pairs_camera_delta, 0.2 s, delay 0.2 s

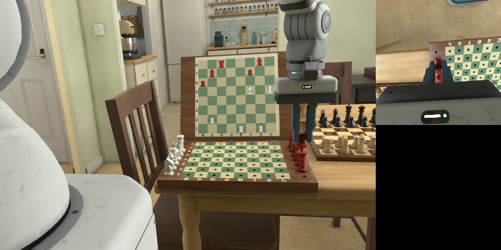R 239 22 635, 6 96 27, -98 1 18, 14. Base. Camera 1075, -7 -96 -27

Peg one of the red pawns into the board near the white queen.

position x=-66 y=-19 z=+53 rotation rx=-0.1 ry=+0.0 rz=+0.0 grip=-14
